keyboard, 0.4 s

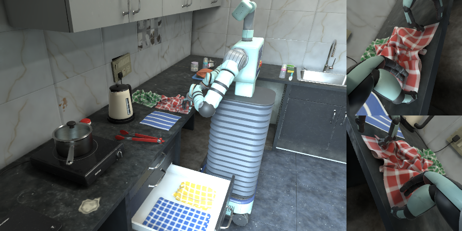R 183 752 1746, 0 100 0, -100 0 -5, 35, tips 13 15 104, 18 63 106, 3 63 105. L 115 752 1596, 0 100 0, 54 0 -84, 36, tips 12 -15 105, 18 -63 105, 3 -63 105. Base. Camera 1597, 1 45 89, 100 -2 0

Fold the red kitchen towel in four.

R> a1 f6 x1 L> f8 x1
